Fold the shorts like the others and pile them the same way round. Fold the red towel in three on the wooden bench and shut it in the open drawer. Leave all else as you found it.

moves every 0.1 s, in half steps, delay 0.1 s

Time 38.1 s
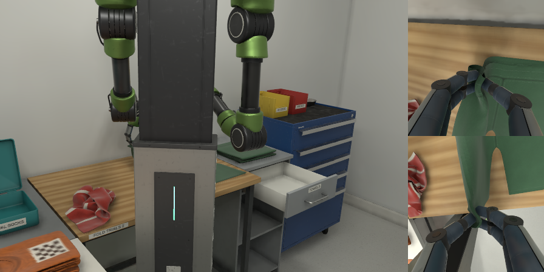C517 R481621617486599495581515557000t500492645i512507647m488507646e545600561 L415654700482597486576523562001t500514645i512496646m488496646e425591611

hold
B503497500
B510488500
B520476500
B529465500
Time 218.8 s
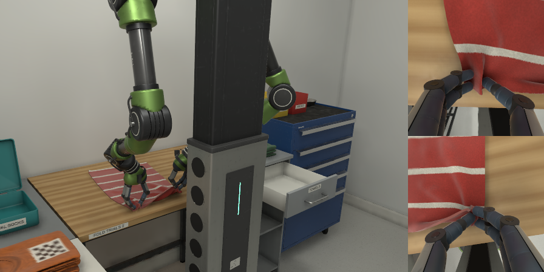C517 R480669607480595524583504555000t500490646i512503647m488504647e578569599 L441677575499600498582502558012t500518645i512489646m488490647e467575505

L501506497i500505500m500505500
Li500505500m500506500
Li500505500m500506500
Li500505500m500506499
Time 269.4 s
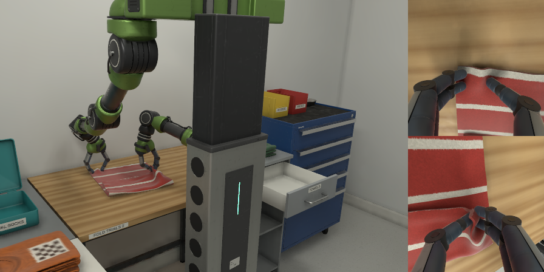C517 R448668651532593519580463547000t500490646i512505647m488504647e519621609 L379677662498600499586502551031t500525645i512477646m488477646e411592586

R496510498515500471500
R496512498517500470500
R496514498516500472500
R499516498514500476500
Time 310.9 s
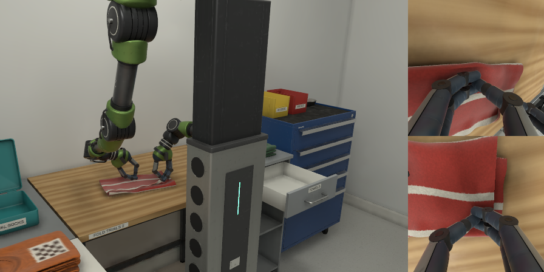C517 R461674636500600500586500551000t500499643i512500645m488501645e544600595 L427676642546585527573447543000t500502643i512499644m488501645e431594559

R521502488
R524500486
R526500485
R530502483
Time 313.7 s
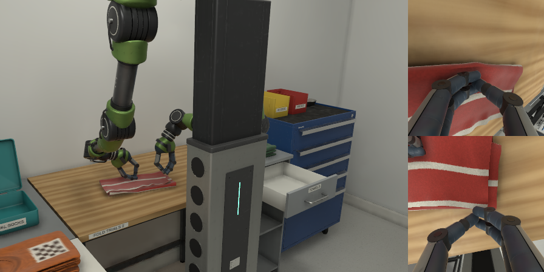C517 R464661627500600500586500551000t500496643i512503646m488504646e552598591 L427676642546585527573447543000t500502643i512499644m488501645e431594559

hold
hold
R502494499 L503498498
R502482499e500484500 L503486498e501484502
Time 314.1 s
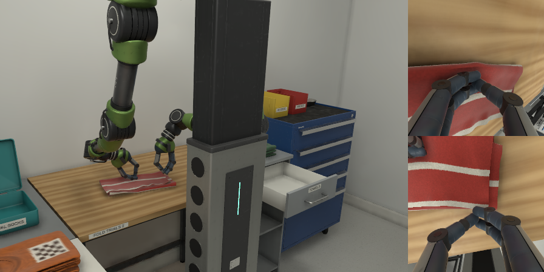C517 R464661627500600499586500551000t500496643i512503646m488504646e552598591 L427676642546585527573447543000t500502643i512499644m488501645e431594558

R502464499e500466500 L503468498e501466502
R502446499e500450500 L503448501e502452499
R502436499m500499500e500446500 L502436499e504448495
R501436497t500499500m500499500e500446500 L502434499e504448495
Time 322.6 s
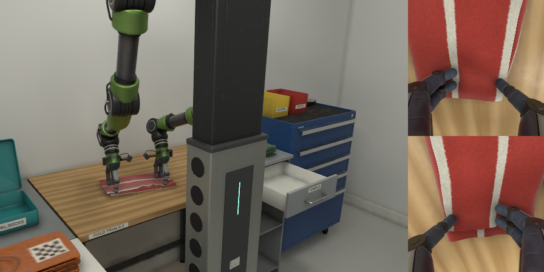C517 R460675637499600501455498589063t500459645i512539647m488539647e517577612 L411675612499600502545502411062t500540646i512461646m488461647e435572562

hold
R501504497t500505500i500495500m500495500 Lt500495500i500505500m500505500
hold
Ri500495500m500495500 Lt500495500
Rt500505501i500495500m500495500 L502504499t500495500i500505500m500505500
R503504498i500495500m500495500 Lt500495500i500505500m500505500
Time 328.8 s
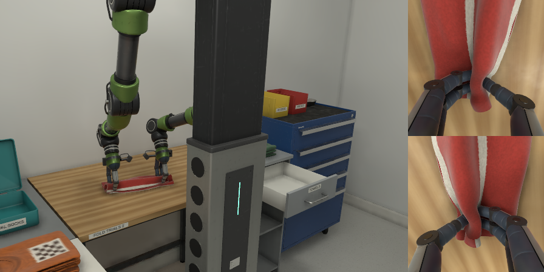C517 R460675637499600501455498589010t500483644i512510646m488510646e517577612 L411675612499600502545502411010t500517644i512489645m488490646e435572562

hold
R503494498506500503500 L500494500505500504500
R502484499512500505500 L498484501510500506500
R503474501517500509500 L498472501517500509500
R501464502519500510500 L500462500519500510500
R500458504522500510500 L502456499520498511500t500480491
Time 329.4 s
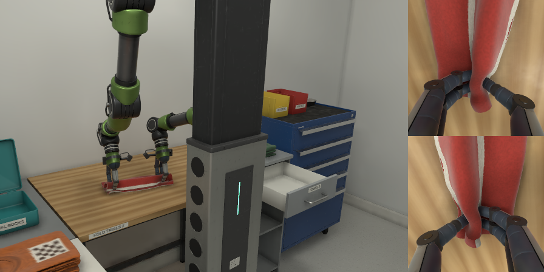C517 R460673637496600507455491589010t500483644i512510646m488510646e523579608 L410673613496600507545508411010t500517644i512490645m488490646e439575554

R498454505522498510500 L502454499523498512500
R497452506523496512500t500520491 L502452499523496512500
R497450511523496512500 L503450501523494512500
R497448511523494512500i500483492 L503446501523494512500
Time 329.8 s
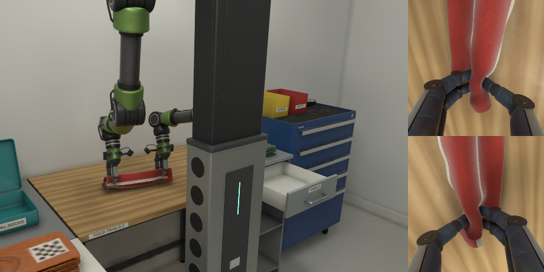C517 R459665639489597520455478587010t500484643i512511646m488510646e530579604 L410665613490598519545522413010t500516644i512489645m488490646e444578543

R500448512525494511500 L504446500524494514500
R502450508523492512500 L506450499523492512500i500516493
R504452507520490511500 L508452498520490511500
R507456505518486511500 L513456495518486511500
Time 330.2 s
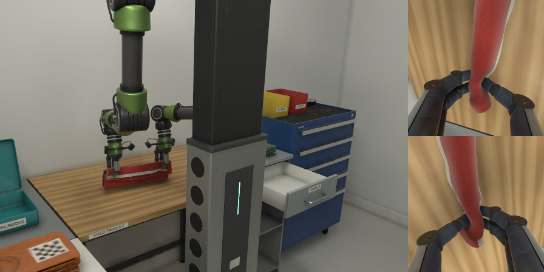C517 R459657641482593531454464581010t500484643i512511646m488511647e537580600 L411657614482593531546536419009t500516643i512489646m488489646e449579534

R510458506515484510500 L517458490515484510500
R512460505514484508500 L525462483514484508500
R514464504511484507500 L529464479514484508500
R514466504511484507500 L533466477511484507500
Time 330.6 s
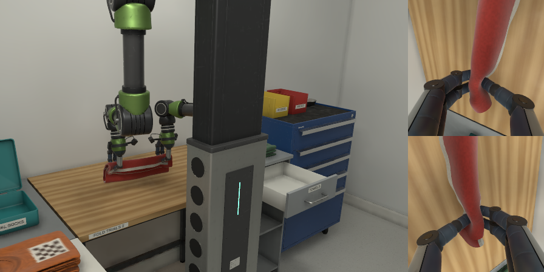C517 R460650642474589537450455574010t500484643i512511647m488511647e543579598 L414650613474589536550545426009t500515643i512489646m488489646e453580525

R514470504511484507500 L534470474511484507500
R514474504511486507500 L534474474510486506500
R513480502510488506500 L530480476507488505500
R508486502506492503500 L521486484506492503500
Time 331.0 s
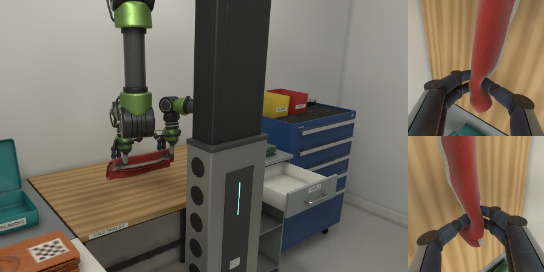C517 R462645643467586539446449567010t500485643i512511647m488511647e548578595 L419645609467586539554551433009t500515643i512489646m488489646e455579517

R504492500 L511492491
hold
hold
hold
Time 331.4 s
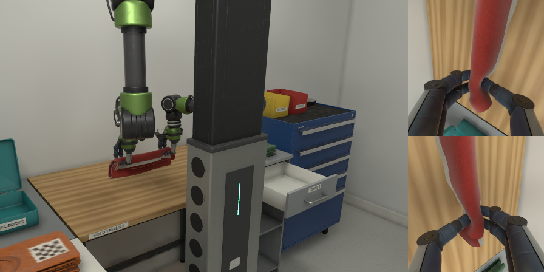C517 R462644643466585540445447565010t500485643i512511647m488511647e549578595 L421644607465585540555553436009t500515643i512489646m488489646e456578515

hold
hold
hold
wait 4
B497496500
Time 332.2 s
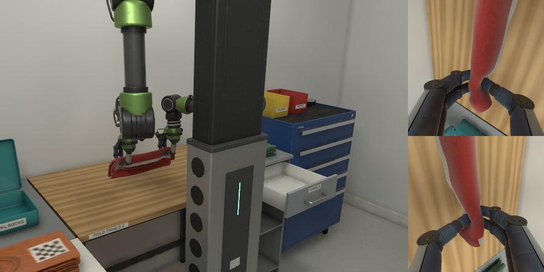C517 R462644643466585540445447565010t500485643i512511647m488511647e549578595 L421644607465585540555553436009t500515643i512489646m488489646e456578515

B491487500
B483477500
R512498500501498502500 B477468499
B471460499
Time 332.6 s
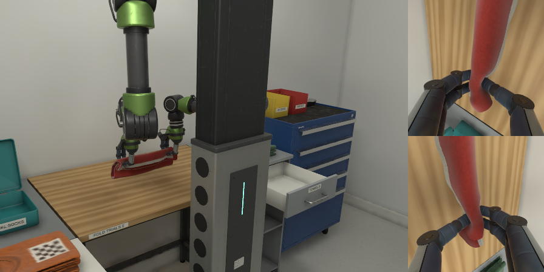C517 R469644643466585540445447565010t500485643i512511647m488511647e560578595 L427645608466585540556552436009t500515643i512489646m488489646e466578515

B467453499
L504498500 B463449500
B462447500
B462446499
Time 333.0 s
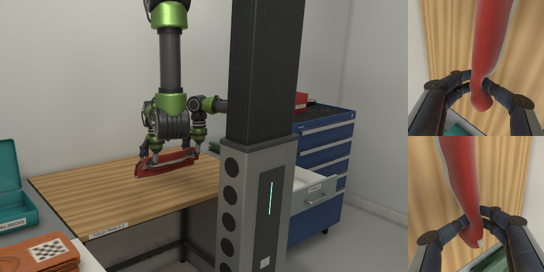C517 R496644646465585540445447564010t500485643i512511647m488511647e586578598 L454644610465585540555553435009t500515643i512489646m488489646e492578518

B463448499
B465451500
B469457500
B474464499
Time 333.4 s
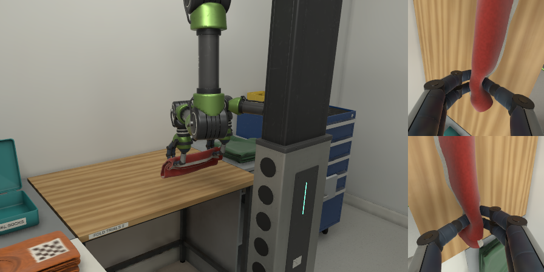C517 R522644649465585540445447564010t500485643i512511647m488511647e611578600 L481644613465585540555553435009t500515643i512489646m488489646e518578520

B480472499
B486481500
B494491500
B498495500
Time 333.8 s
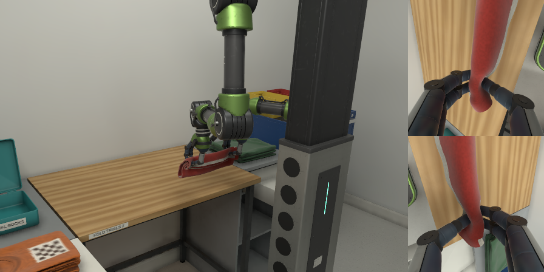C517 R536644650465585540445447564010t500485643i512511647m488511647e621578601 L494644614465585540555553435009t500515643i512489646m488489646e528578521

B499490500
B496482500
B494473500
B492464500
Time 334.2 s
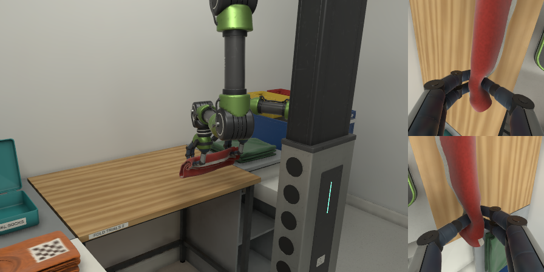C517 R538644652466585541445447564010t500485643i512511647m488511647e628578604 L497645617466585540555553435009t500515643i512489646m488489646e534578525

R514498501 B491456500
B489450500
B488445500
B488441500
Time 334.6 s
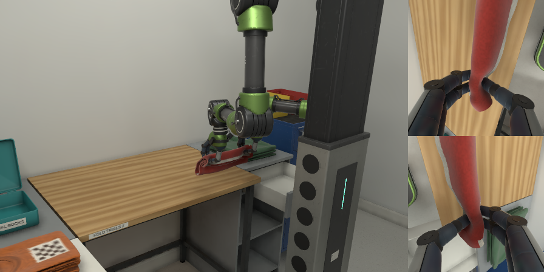C517 R558644662465585540445447564010t500485643i512511647m488511647e647578614 L516644626466585540555553435009t500515643i512489646m488489646e553578535

B487438500
B486435500
B486433499
B486433499
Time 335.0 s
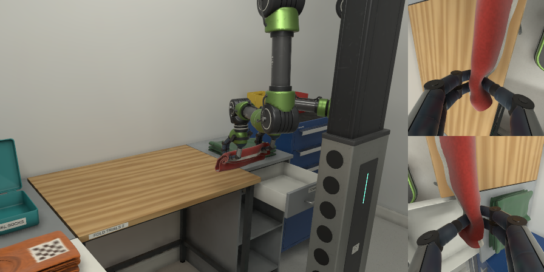C517 R581644675466585540445447564010t500485643i512511647m488511647e671578628 L539644640466585540555553435009t500515643i512489646m488489646e578578549

B486434500
B486436500
B487440500
B488445500
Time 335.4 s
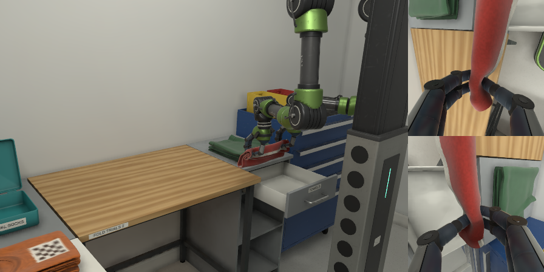C517 R607644689465585540445447565010t500485643i512511647m488511647e696578641 L565644654466585540555553435009t500515643i512489646m488489646e602578562

B490450500
B491456500
B492464500
B494472500
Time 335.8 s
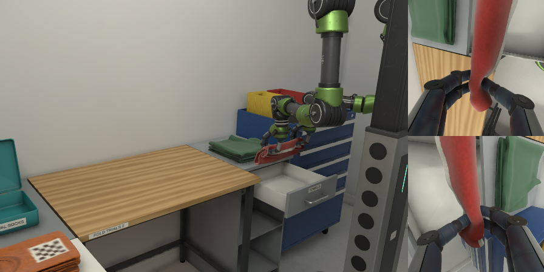C517 R626644699465585540445447565010t500485643i512511647m488511647e713578651 L584644664465585540555553435009t500515643i512489646m488489646e619578571

B496480500
B498488500
hold
hold
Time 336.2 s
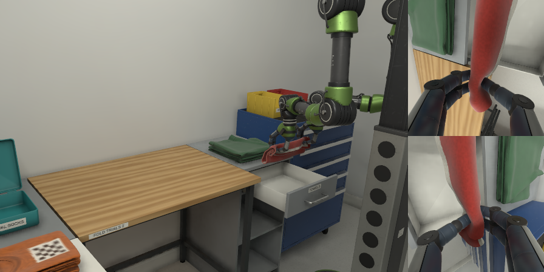C517 R632644703465585540445447564010t500485643i512511647m488511647e718578654 L590644667465585540555553435009t500515643i512489646m488489646e625578574

hold
hold
hold
hold
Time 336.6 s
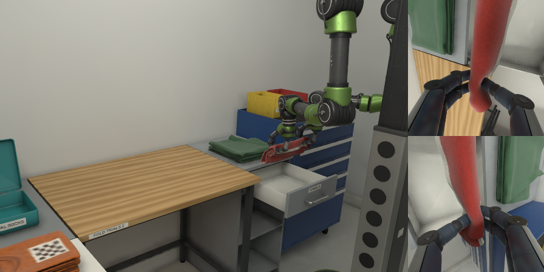C517 R631644702466585540445447564010t500485643i512511647m488511647e718578653 L589644667466585540555553435009t500515643i512489646m488489646e624578574

R505500509 L503500510
R504502519500500500500 L504502519
R503502529 L504502530
R502504536 L504504535
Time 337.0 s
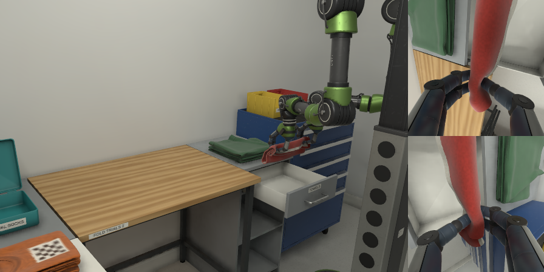C517 R632644704465585540445447565010t500485643i512511647m488511647e717578653 L590644669466585540555553435009t500515643i512489646m488489646e624579576

R505504541499500498500 L505504541499502498500
R506504543 L504504544
R508504542499502498500 L504504544
R507504540 L505504541
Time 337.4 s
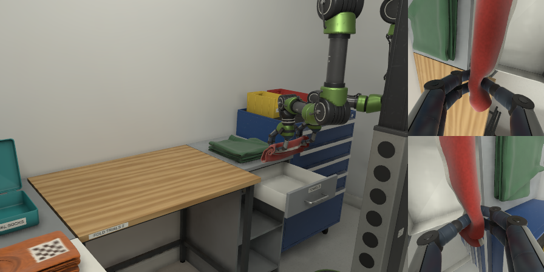C517 R632645711466585540445448565010t500485643i512511647m488511647e713579654 L591645676466585540555552435009t500515643i512489646m488489646e621579583

R508504537 L506504538
R505504532 L505502532
R503502521 L503500521500500500500
hold
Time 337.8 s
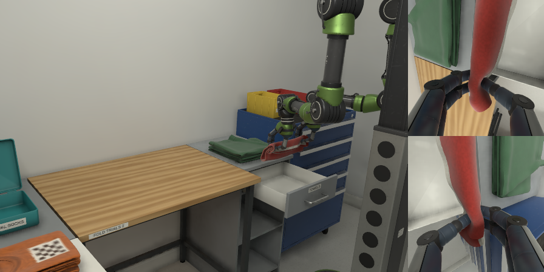C517 R633646717467586540445448566010t500485643i512511647m488511647e711579655 L591646682467585540555552434009t500515643i512489646m488489646e620580588

hold
L502498499
hold
hold
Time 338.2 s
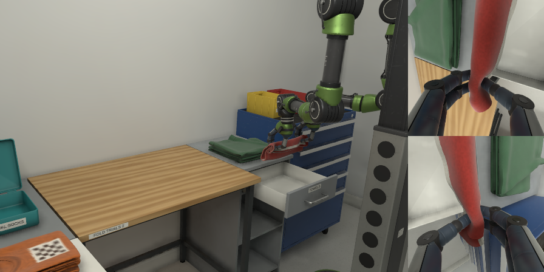C517 R633646718467585540445448566010t500485643i512511647m488511647e710579655 L591646683467586540555552434009t500515643i512489646m488489646e620580589

hold
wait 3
R502506499e498510501 L501508497e500510500
R502522499e498524501 L501524497e500524500
R502542499e498540501 L501542497e499540503
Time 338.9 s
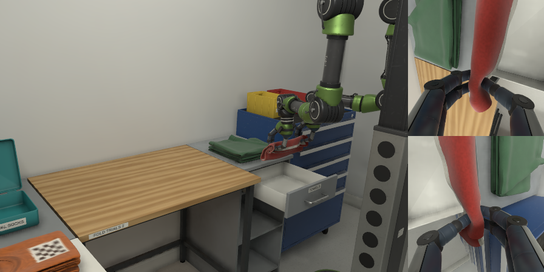C517 R633648718467585540445448566010t500485643i512511647m488511647e710580655 L591647683467586540555552434009t500515643i512489646m488489646e620581589

R501558497e498550501 L502558499e499550503
R501564497e498554501 L500564500e499554503
R501560497e498556501 L502560499e499556503
R502554499500500500500e498556501 L501556497e500556500
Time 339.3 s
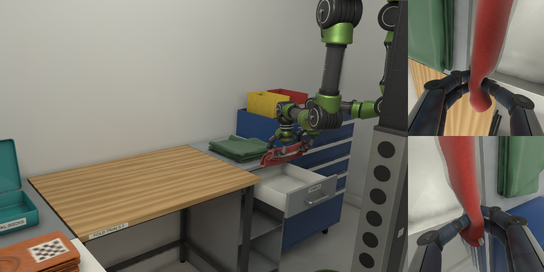C517 R633657718467586540445448566010t500485643i512511647m488511647e710589656 L591657683467586540555552434009t500515643i512489646m488489646e620589589

R502552499e498556501 L501552497e500556500
R502552499e498556501 L501552497e500556500
R502546499e500556500 L501546497e500556500
R502532499e500546500 L502532499e500546500
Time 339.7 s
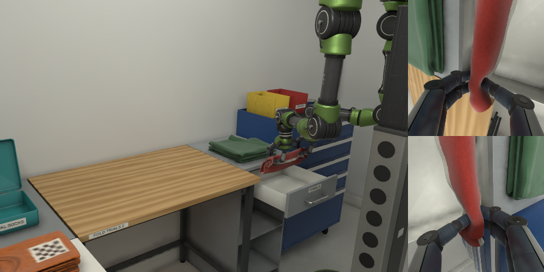C517 R633666718467586540445448566010t500485643i512511647m488511647e710598656 L591666683467586540555552434009t500515643i512489646m488489646e620598589

hold
hold
L501500497
R501500497
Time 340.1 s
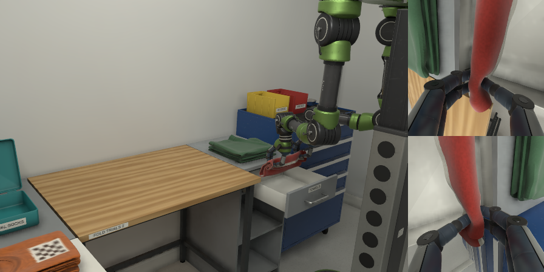C517 R633668718467586540446448566010t500485643i512511647m488511647e710601655 L591668683467586540555552434009t500515643i512489646m488489646e620602589

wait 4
R502500499 L500500500
R502510499e498510501 L502510499e499510503
R502524499e498524501 L502524499e499524503
R501534497e498536501 L501534497e500536500
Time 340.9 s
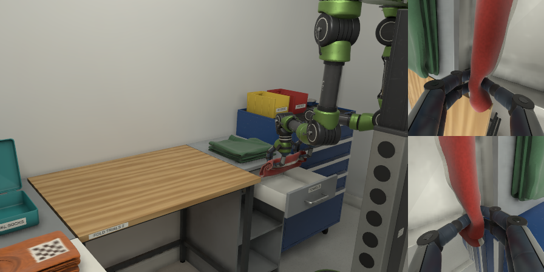C517 R633670718467586540446448566010t500485643i512511647m488511647e710602656 L591670683467586540555552434009t500515643i512489646m488489646e620603589

R499530498e500534500 L499530498e500534500
hold
R502506499
hold
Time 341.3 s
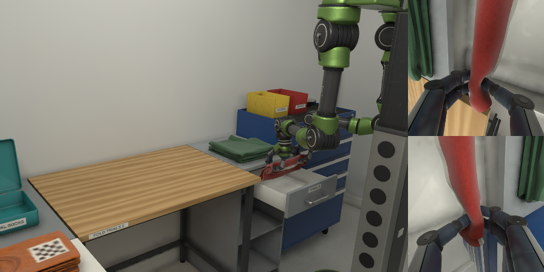C517 R633674718467586540446448566010t500485643i512511647m488511647e710607656 L591673683467586540555552434009t500515643i512489646m488489646e620607589

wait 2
L502500499
R501504497 L502504499
R501512497 L501512497499500498500
R501522497499498498500 L501522497
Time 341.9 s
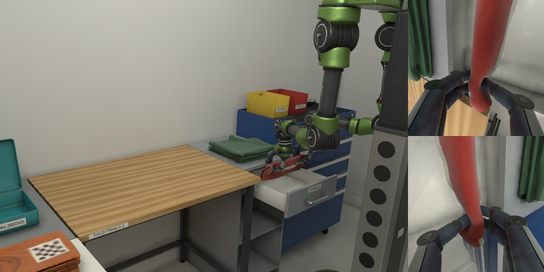C517 R633674718467586540446448566010t500485643i512511647m488511647e710607656 L591674683467586540555552434009t500515643i512489646m488489646e620607589

R501530497 L501530497499500498500
R501534497499500498500 L502536496499500498500
R501538497496500498500 L501538495498500497500
R502540496 L501542495
